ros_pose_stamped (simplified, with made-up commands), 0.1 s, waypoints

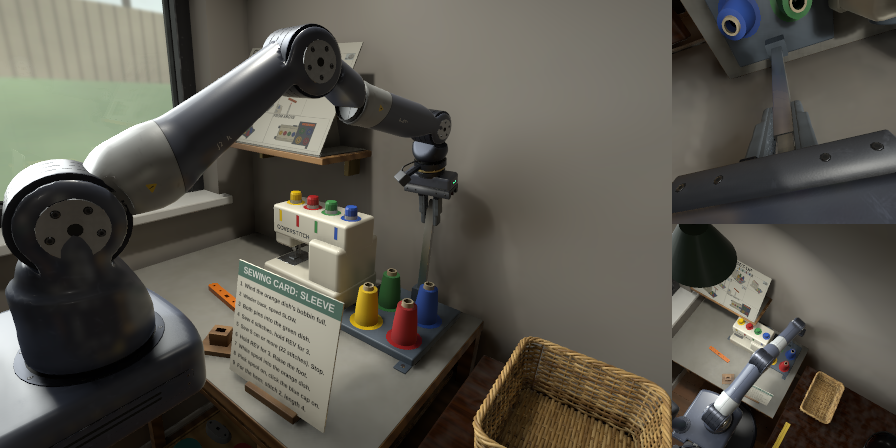R 744 -133 242, 26 -1 -97, -1 100 -1, 20. Base. Camera -62 -491 520, 73 59 -33, 64 -77 4
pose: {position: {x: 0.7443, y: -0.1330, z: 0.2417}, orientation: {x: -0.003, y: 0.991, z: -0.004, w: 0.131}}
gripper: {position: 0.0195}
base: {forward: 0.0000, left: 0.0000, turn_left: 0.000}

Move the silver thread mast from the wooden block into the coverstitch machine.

pose: {position: {x: 0.7443, y: -0.1330, z: 0.2257}, orientation: {x: -0.003, y: 0.991, z: -0.004, w: 0.131}}
gripper: {position: 0.0120}
